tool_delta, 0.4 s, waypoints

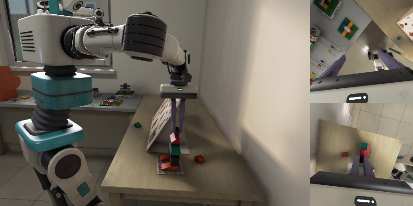R 91 288 669, 1 99 -12, -100 0 -3, 14. L -368 49 1345, 0 100 0, 72 0 -70, 128. Base. Camera 445, 1 27 96, 100 -3 0

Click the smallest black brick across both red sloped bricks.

R500499505500500501486 L500500500 B500500500
